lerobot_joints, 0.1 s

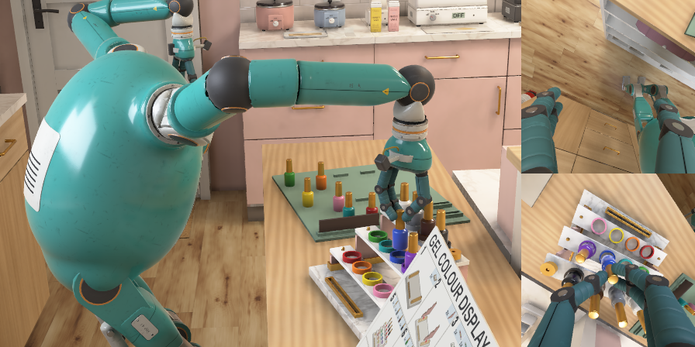R joints 81 125 -72 87 118 -86 -128, 325 -628 188, -2 6 -100, -37 93 6, 5, tips 0 -8 145, 12 12 146, -12 14 146. L joints 121 125 -75 143 -60 96 -44, 265 349 218, 0 0 -100, 0 -100 0, 126, tips 0 75 145, 12 -74 147, -12 -74 147. Torso joints 414. Base. Camera -430 -1718 750, 38 86 -34, 91 -42 -4
{"right_j1.pos": 81.3, "right_j2.pos": 125.2, "right_j3.pos": -71.8, "right_j4.pos": 87.0, "right_j5.pos": 118.1, "right_j6.pos": -85.9, "right_j7.pos": -128.2, "right_grip.pos": 4, "right_thumb_x.pos": 0.0, "right_thumb_y.pos": -8.4, "right_thumb_z.pos": 145.3, "right_index_x.pos": 11.5, "right_index_y.pos": 12.5, "right_index_z.pos": 146.2, "right_middle_x.pos": -11.5, "right_middle_y.pos": 14.0, "right_middle_z.pos": 146.4, "left_j1.pos": 121.2, "left_j2.pos": 124.8, "left_j3.pos": -74.6, "left_j4.pos": 142.6, "left_j5.pos": -60.2, "left_j6.pos": 95.6, "left_j7.pos": -43.9, "left_grip.pos": 100, "left_thumb_x.pos": 0.0, "left_thumb_y.pos": 75.1, "left_thumb_z.pos": 145.4, "left_index_x.pos": 11.5, "left_index_y.pos": -74.1, "left_index_z.pos": 146.5, "left_middle_x.pos": -11.5, "left_middle_y.pos": -74.1, "left_middle_z.pos": 146.5, "t1.pos": 414.1, "forward.pos": 0.0, "left.pos": 0.0, "turn_left.pos": 0.0}

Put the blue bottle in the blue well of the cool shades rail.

{"right_j1.pos": 81.0, "right_j2.pos": 125.3, "right_j3.pos": -72.2, "right_j4.pos": 87.7, "right_j5.pos": 118.0, "right_j6.pos": -85.0, "right_j7.pos": -128.0, "right_grip.pos": 0, "right_thumb_x.pos": 0.0, "right_thumb_y.pos": -0.3, "right_thumb_z.pos": 141.7, "right_index_x.pos": 11.5, "right_index_y.pos": 6.0, "right_index_z.pos": 143.7, "right_middle_x.pos": -11.5, "right_middle_y.pos": 7.0, "right_middle_z.pos": 144.1, "left_j1.pos": 121.2, "left_j2.pos": 124.8, "left_j3.pos": -74.6, "left_j4.pos": 142.6, "left_j5.pos": -60.2, "left_j6.pos": 95.6, "left_j7.pos": -43.9, "left_grip.pos": 100, "left_thumb_x.pos": 0.0, "left_thumb_y.pos": 75.2, "left_thumb_z.pos": 145.4, "left_index_x.pos": 11.5, "left_index_y.pos": -74.1, "left_index_z.pos": 146.5, "left_middle_x.pos": -11.5, "left_middle_y.pos": -74.1, "left_middle_z.pos": 146.5, "t1.pos": 414.1, "forward.pos": 0.1, "left.pos": 0.2, "turn_left.pos": 0.0}
